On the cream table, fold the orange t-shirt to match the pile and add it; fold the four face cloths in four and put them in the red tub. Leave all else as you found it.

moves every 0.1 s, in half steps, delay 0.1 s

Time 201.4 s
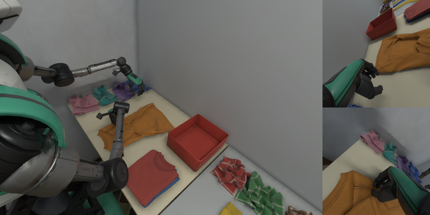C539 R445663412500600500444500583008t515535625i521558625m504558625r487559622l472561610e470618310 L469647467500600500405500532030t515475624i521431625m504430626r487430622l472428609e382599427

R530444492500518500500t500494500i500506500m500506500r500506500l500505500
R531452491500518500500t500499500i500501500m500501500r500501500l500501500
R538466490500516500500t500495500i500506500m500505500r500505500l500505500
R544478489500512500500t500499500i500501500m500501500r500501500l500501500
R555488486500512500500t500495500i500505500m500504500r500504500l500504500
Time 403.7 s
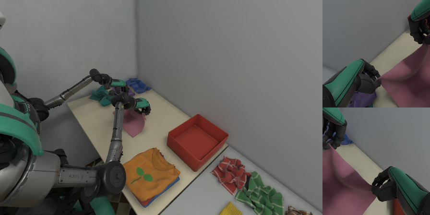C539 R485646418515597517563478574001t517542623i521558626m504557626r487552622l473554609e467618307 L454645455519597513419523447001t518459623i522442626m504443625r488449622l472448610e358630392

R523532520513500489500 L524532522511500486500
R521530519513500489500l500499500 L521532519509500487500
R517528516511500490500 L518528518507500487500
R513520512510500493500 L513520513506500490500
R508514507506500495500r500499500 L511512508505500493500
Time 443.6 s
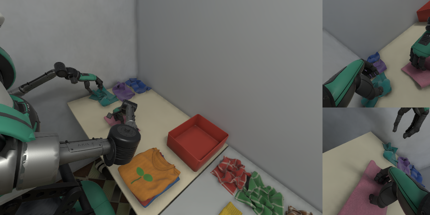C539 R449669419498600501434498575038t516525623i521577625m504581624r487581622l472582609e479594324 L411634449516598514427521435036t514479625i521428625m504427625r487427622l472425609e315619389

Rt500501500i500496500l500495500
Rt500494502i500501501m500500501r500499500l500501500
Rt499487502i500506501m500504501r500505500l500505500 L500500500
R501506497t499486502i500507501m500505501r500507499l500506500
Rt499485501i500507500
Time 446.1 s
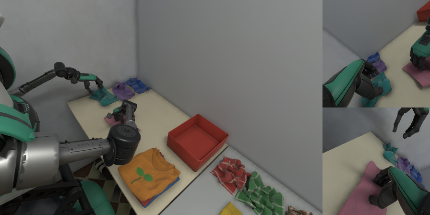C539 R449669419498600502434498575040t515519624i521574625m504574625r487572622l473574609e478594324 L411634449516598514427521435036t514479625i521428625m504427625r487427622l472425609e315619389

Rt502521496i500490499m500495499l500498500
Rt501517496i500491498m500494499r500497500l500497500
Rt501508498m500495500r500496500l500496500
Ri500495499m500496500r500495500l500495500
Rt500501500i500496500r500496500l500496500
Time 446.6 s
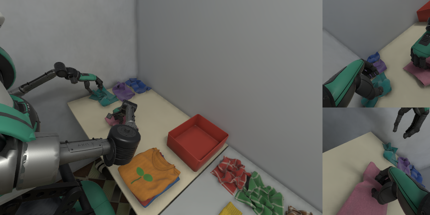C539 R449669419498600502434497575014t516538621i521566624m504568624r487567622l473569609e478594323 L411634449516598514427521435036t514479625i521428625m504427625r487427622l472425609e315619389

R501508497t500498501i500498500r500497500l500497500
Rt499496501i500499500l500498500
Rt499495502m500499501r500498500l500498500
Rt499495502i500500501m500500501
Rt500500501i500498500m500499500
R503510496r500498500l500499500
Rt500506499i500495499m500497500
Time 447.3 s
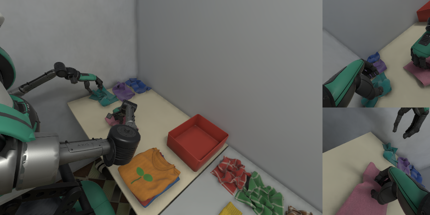C539 R449669419498600502434497575016t516535623i521565625m504566624r487563622l473564609e478595324 L411634449516598514427521435036t514479625i521428625m504427625r487427622l472425609e315619389

R503508496t501509497i500494498m500496499r500498500l500499500
Rt501512496i500492498m500495499l500499500
R501508497t501513496i500492498m500495499r500498500l500498500
Rt501512496
Ri499492498
Rt501513495m500495499r500498500l500499500
Ri499492498
Ri500492498
Ri500491498l500499500
hold
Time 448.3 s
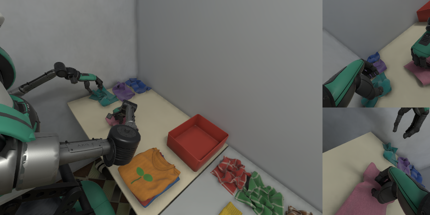C539 R449669419498600502434497575009t516537623i521561625m504562624r487559622l472560609e478595323 L411634449516598514427521435036t514479625i521428625m504427625r487427622l472425609e315619389

R501510497t501514495r500498499
Rm501495499l500499500
R501508497i500491497
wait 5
R501500497
R501488497t501515495
R501470497
R502452499i499491497r500498500l500499500
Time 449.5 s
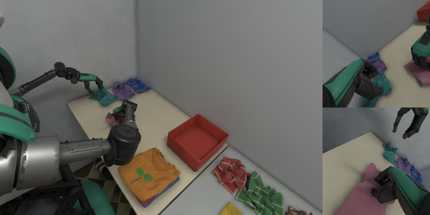C539 R449668418498600501434498575009t516538623i521561625m504561625r487559621l472560609e480593323 L411634449516598514427521435036t514479625i521428625m504427625r487427622l472425609e315619389

R503438501i499490497m500495498
R503434501500502500500
R502434499
R504436498501502502500t501515494e521466492
R510436497501506502500e523466488
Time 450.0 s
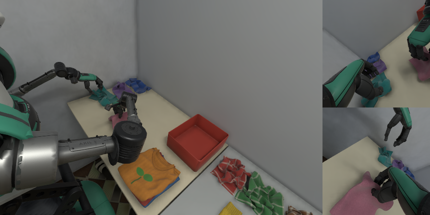C539 R449652418499600502435498576008t516538623i520561625m504561625r487557622l472559609e485586321 L411634449516598514427521435036t514479625i521428625m504427625r487427622l472425609e315619389

R521438492504510503500e527468478
R533436486504516504500
R546432480506522504500
R555432475506528504500
R557436471507530505500
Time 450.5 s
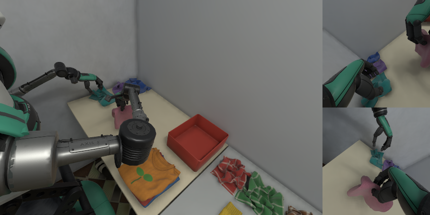C539 R457636415497600506446493584008t515538623i520561625m504561625r487557622l472559609e493578311 L411634450516598514427521435036t514479625i521428625m504427625r487427622l472425609e315619389

R556440474507528505500
R550450475506524504500
R538462481504520503500e514474466
R525476488501514502500
R513486494
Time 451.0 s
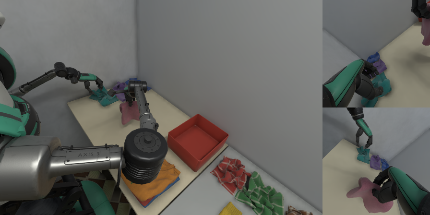C539 R469624410496599512465487593008t513538623i521562625m504562625r487558622l472559609e497572300 L411634449516598514427521435036t514479625i521428625m504427625r487427622l472425609e315619389

R505496497500502500500
hold
hold
hold
hold
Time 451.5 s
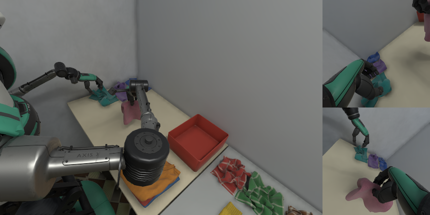C539 R470623409496599512467487593008t513538623i521562625m504562625r487558622l472559609e498572299 L411634449516598514427521435036t514479625i521428625m504427625r487427622l472425609e315619389

hold
hold
hold
hold
hold
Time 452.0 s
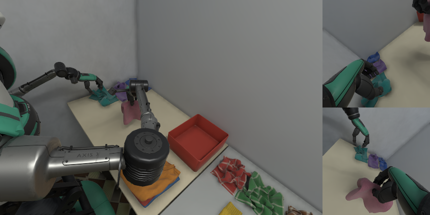C539 R470623409496599512467487593008t513538623i521562625m504562625r487558622l472559609e498572299 L411634449516598514427521435036t514479625i521428625m504427625r487427622l472425609e315619389

hold
hold
hold
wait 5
R509494496503504501500
R522488491503510501500
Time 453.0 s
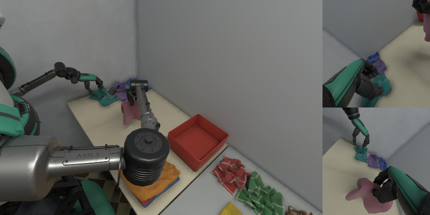C539 R470623409496599512467487593008t513538623i521562625m504562625r487558622l472559609e498572299 L411634449516598514427521435036t514479625i521428625m504427625r487427622l472425609e315619389

R543480483503516501500
R560474477504522500500
R574468470507528501500m500494498
R584464467508532503500
R594464464508536503500r501498500l500499500
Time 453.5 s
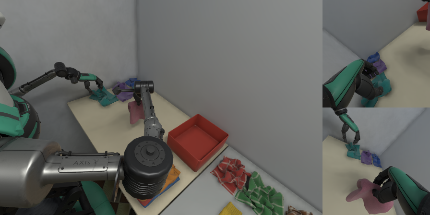C539 R483617404497598517484483597008t512538623i521561625m504562625r487558622l472559609e499570288 L411634450516598514427521435036t514479625i521428625m504427625r487427622l472425609e315619389

R597470465507536501500e503482447
R598476467508536498500
R595484471508534498500i500490497
R593492472508534498500
R596498472508534498500
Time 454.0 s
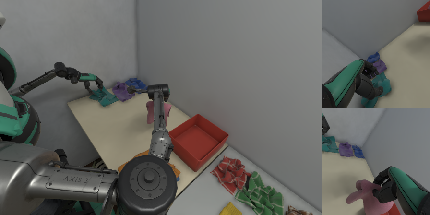C539 R508611396503597524514476596008t511538622i521561625m504562625r488557622l472558609e499567276 L411634449516598514427521435036t514479625i521428625m504427625r487427622l472425609e315619389

R600500472510534497500t506515495
R606500472510536497500i499490497
R608500475509536496500e498502492
R610500479509536496500m500493498r500498499
R606500483508534494500t506516495l500499500
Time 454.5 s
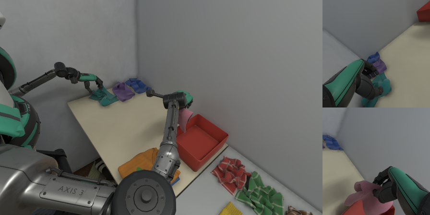C539 R534611390514595529541468585008t510538623i521560625m504562625r488557622l472558609e499569273 L411634449516598514427521435036t514479625i521428625m504427625r487427622l472425609e315619389

R599502489508532494500t507516494
R591500499510530493500t507517494i499490496m500493497r500498500
R583502510510526493500m500492497
R575510521509522491500
R571520530509520491500e500516558
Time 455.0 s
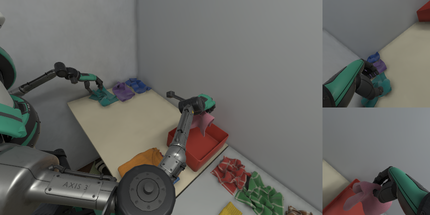C539 R558611389526591531560459569007t509538623i521559625m504562626r487556622l472557609e499572280 L411634449516598514427521435036t514479625i521428625m504427625r487427622l472425609e315619389

R568536533509518491500e495524567
R564548535508516489500
R551556531507512492500
R538560526504508494500
R521560516
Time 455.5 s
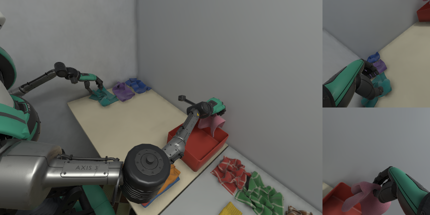C539 R575621397536587533565451558007t509538623i521559625m504561626r487556622l472557609e496579297 L411634450516598514427521435036t514479625i521428625m504427625r487427622l472425609e315619389

R508562512501502497500
R504562507
R503562505
R502556504
R499544503
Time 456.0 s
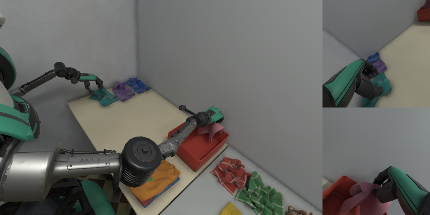C539 R577637399537587533565450557007t509538623i521559625m504561626r488556622l472557609e492587306 L411634449516598514427521435036t514479625i521428625m504427625r487427622l472425609e315619389

R494532496
R488520490498500501500
R482514482497502504500
R476508478497500504500
R474510475496500504500
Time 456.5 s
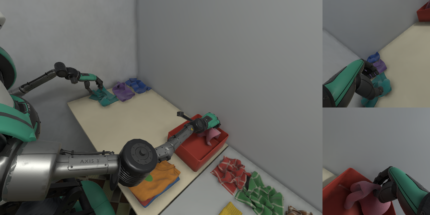C539 R575643397536587532566452557007t509538623i521559625m504561626r488556622l472557609e491591302 L411634449516598514427521435036t514479625i521428625m504427625r487427622l472425609e315619389

R474508475496500504500
R473512478496500506500e508496462
R476514478496500506500l500499500e507496470
R477518480495500507500
R477520480495500507500
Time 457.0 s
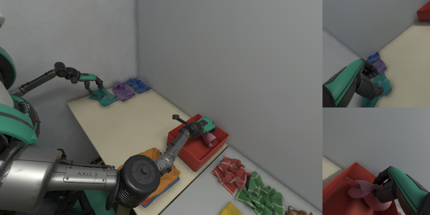C539 R568647391533590529568456559007t509538623i521559625m504561626r488555622l472556609e493591293 L411634449516598514427521435036t514479625i521428625m504427625r487427622l472425609e315619389

R479518481494500505500
R480516483496500504500
R485512487497500504500
R491508491497500504500
R496504496
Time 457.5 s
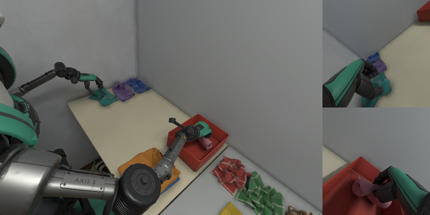C539 R563651387529592526569461561007t509538623i521558624m504561626r488555622l472556609e493591288 L411634449516598514427521435036t514479625i521428625m504427625r487427622l472425609e315619389

hold
hold
hold
R499502498499500503500
R496506496497500504500
R492510493496500506500
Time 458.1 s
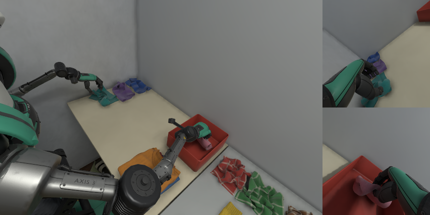C539 R562652386527593524570463561007t509538623i521558624m504561626r488555622l472556609e493591288 L411634449516598514427521435036t514479625i521428625m504427625r487427622l472425609e315619389

R488514490493500508500
R487514488491500509500
R486512489491500509500
R486512489492500511500
R486514489490500512500
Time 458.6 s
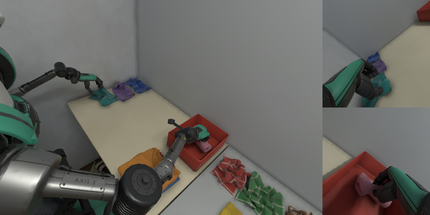C539 R559655384521596519572472564007t509538623i521558624m504561626r488555622l472556609e494589288 L411634449516598514427521435036t514479625i521428625m504427625r487427622l472425609e315619389

R487514488490500512500
R488512490489500510500
R491510491493502508500
R493506495495500507500
hold
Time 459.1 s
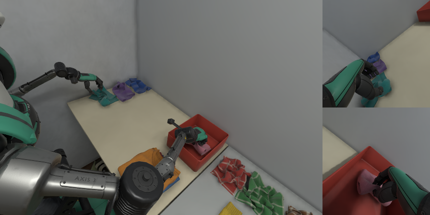C539 R556659381513599512574483565006t510538623i521558624m504560626r488555622l472556609e495588288 L411634449516598514427521435036t514479625i521428625m504427625r487427622l472425609e315619389

R499500498498500501500
hold
hold
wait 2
R500500500t507517494i500492498
R497502499t506515495i500493498m500495498
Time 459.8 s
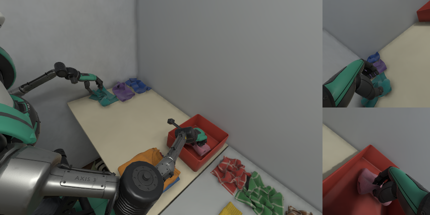C539 R556659380512599510574484565006t510538623i521558624m504560625r488555622l472556609e495588288 L411634449516598514427521435036t514479625i521428625m504427625r487427622l472425609e315619389

R496502497t506514496
R496502496498500501500t506510497i499495498m500496498r500501500l500502500
R497502495t505501500i499500500m500499499r500504500l500506500
R498502496497500504500t505495501i500504501m500502500r500508500l501507500
R498500496497500504500m500501500r500506500l500506500
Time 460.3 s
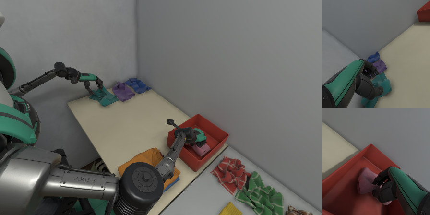C539 R555660380511599509574486566011t513535624i521560625m504561625r488559622l472561609e495588288 L411634449516598514427521435036t514479625i521428625m504427625r487427622l472425609e315619389

R497496499496500504500t503493500i500506500m500505500r500506500l500506500
R496496497496500504500t502496500i500502500m500501500r500502500l500503500
R497496499495500507500t501494500i500504500m500504500r500505500l500505500
R496496497495500507500t500498500i500501500m500502500r500503500l500503500
R496494497t499497500i500503500m500504500r500504500l500504500
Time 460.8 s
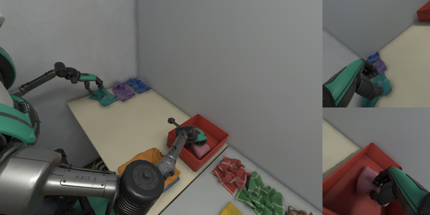C539 R554659379506600505575492566023t516527624i521566626m504565625r488566622l472568609e495587289 L411634449516598514427521435036t514479625i521428625m504427625r487427622l472425609e315619389

R496494497497500504500t499499500m500502500
R496490497t499498500i500503500m500503500r500503500l500503500
R496482497
R496472497t500498500i500502500m500502500l500502500
R498464496e509478487
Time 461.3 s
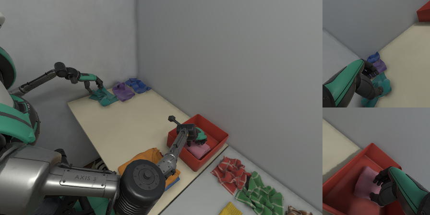C539 R553656378504600504575494566029t515525624i521569626m504569625r487570622l472572609e496585287 L411634449516598514427521435036t514479625i521428625m504427625r487427622l472425609e315619389

R496458497
R496454496
R489446496502500499500
R485438496504500496500
R477434498505500493500
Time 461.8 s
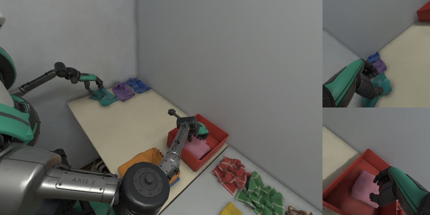C539 R551643377506600505575492566030t515524624i521570626m504570625r487570622l472572609e498580282 L411634450516598514427521435036t514479625i521428625m504427625r487427622l472425609e315619389

R472436498505500493500
R468446498506500495500
R466458499504500496500
R453474501
R442484504
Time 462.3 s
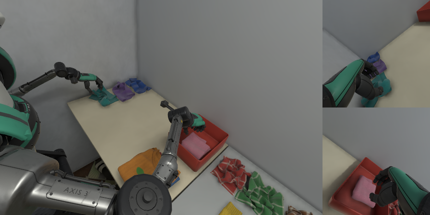C539 R543631377511599510574485565030t515524624i521570626m504570625r487570622l472572609e498577274 L411634449516598514427521435036t514479625i521428625m504427625r487427622l472425609e315619389

R425490506e500494491
R414490507
R408490508
R406494509
R413494510
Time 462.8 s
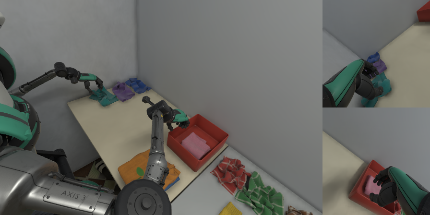C539 R522629379511599510574485565030t515524624i521570626m504570625r487570622l472572609e497577273 L411634449516598514427521435036t514479625i521428625m504427625r487427622l472425609e315619389

R424496509
R444496508
R462498505
R481498503
hold
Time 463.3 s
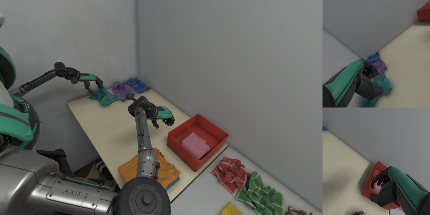C539 R509628380511599509574485565030t515524624i521570626m504570625r487570622l472572609e497579275 L411634449516598514427521435036t514479625i521428625m504427625r487427622l472425609e315619389

hold
R500500500
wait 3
R499500498
hold
hold
R500500500
hold
hold
L506504508r500501500l500501500
L512510516499500503500t501499500i500501500m500502500r500502500
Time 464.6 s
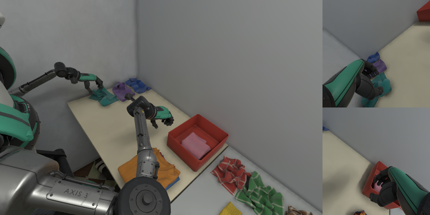C539 R509628380511599509574486565030t515524624i521570626m504570625r487570622l472572609e497579275 L411634450516598514427521435036t514479625i521428625m504427625r487427622l472425609e315619389

L522520531497500504500
L529528544496500504500t500498500i500502500m500502500r500502500l500502500
L535536552496500504500t500495499
L538540555496500504500t500498500i500502500m500502500r500502500l500502500
L538542555496500504500t500496500m500501500
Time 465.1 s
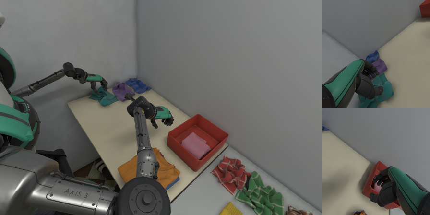C539 R509628380511599509574486565030t515524624i521570626m504570625r487570622l472572609e497579275 L418641459512599511426516435031t515476624i521430625m504430625r487429622l472427609e324620399

L535542552495500507500t501492498i500504499m500503499
L528542542495500507500t500501500i500501500m500501500
L521540532496500504500i500499500
L512542523497500504500m500499500
L507544519497500504500m500499500
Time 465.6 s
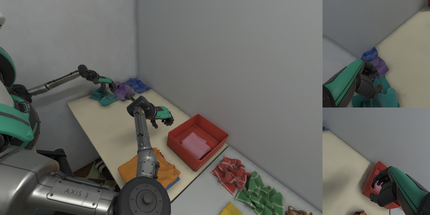C539 R509628380511599509574486565030t515524624i521570626m504570625r487570622l472572609e497579275 L425652470507600506425509434028t515475624i521431625m504431625r487431622l472428609e334620406

L506548517496500504500
L507548514496500504500
L506546513496500504500
L505540511496498504500
L502528508497498504500
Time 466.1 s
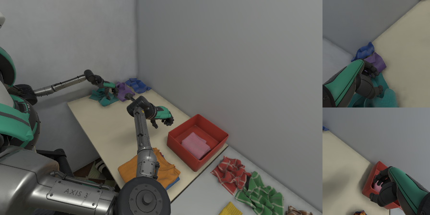C539 R509628380511599509574486565030t515524624i521570626m504570625r487570622l472572609e497579275 L427664473503600502425503434030t515476624i521431625m504431625r487431622l472428609e339621407

L502518504499500503500
L501510502
hold
hold
hold
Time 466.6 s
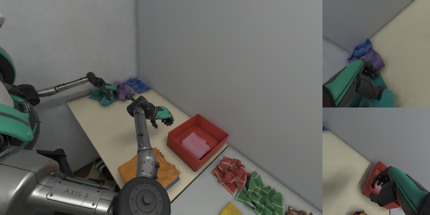C539 R509628380511599509574486565030t515524624i521570626m504570625r487570622l472572609e497579275 L427667474501600501425501434030t515476624i521431625m504431625r487431622l472428609e341621407

hold
L500502500
hold
L500504500
L500504500
hold
L499502498
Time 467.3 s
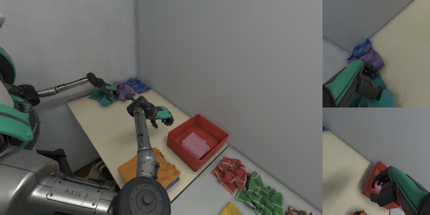C539 R509628380511599509574486565030t515524624i521570626m504570625r487570622l472572609e497579275 L427668474501600501425502434030t515476624i521431625m504431625r487431622l472428609e341621407

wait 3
L500500500
L498502501
L500504500
L500504500
L500504500
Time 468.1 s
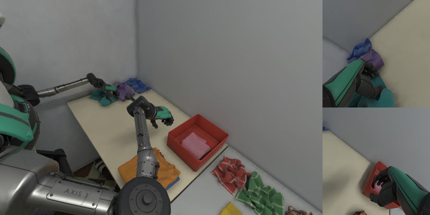C539 R509628380511599509574486565030t515524624i521570626m504570625r487570622l472572609e497579275 L427669474501600501425502434030t515476624i521431625m504431625r487431622l472428609e341621407

L500504500
L500504500
L500504500
L501504497r500499500
L504504494
L509504487t500499500
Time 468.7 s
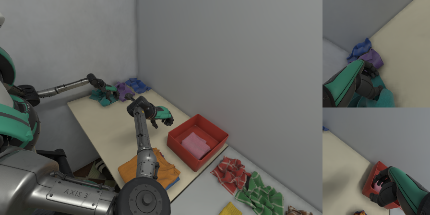C539 R509628380511599509574486565030t515524624i521570626m504570625r487570622l472572609e497579275 L427670474501600501425502434030t515476624i521431625m504431625r487431622l472428609e341621407

L515504477
L522504467r500500499
L527504460i500501501
L530504454t501501501
L533504450m500500501
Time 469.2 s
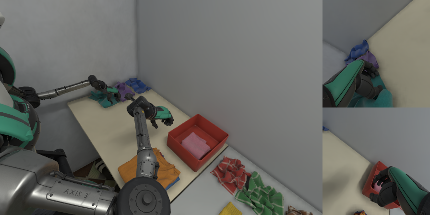C539 R509628380511599509574486565030t515524624i521570626m504570625r487570622l472572609e497579275 L432670467501600501425502434029t514475624i521431626m504431625r487430621l472428609e343623404

L535504449t502501501r500500501
L537506448t502501500
L538506450i500499499
L538504450t502501500
L537504453
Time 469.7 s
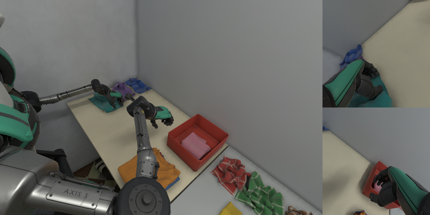C539 R509628380511599509574486565030t515524624i521570626m504570625r487570622l472572609e497579275 L441670455501600502425502434029t514475624i521432625m504431626r487430622l472428609e347627399

L535504458t502501500
L535504458
L537504457t502501500m500499499
L539504454
L541504453
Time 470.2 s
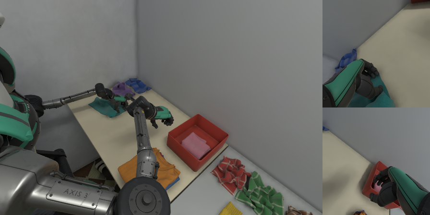C539 R509628380511599509574486565030t515524624i521570626m504570625r487570622l472572609e497579275 L449669445501600502425502434030t515476624i521431625m504431625r487430622l472428609e353629395

L542504450
L544504449i500500501m500500501r501500500
L544504449t500497499r500504500l500505500
L543504452t500492499i500503500m500501500r500505500
L543504452t500490498i500505498m500502499l500505500
